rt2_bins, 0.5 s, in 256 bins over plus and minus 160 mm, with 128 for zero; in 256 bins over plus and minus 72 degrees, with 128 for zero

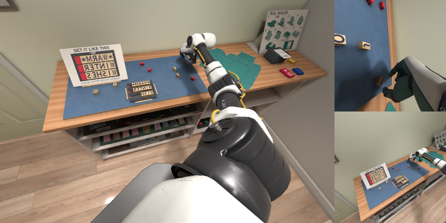R 497 -737 56, 13 -48 -87, 97 25 0, 17, tips 15 24 124, 15 70 125, 7 44 74, -10 40 66, -22 39 60. Base. Head -47 52. Camera 90 -61 567, 34 -45 -83, -73 -68 7

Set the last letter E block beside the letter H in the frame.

0 127 129 128 128 128 128 209 128 128 128 128 128 128 128 128 128 128 128 128 128 128 128 128 128 128 128 128
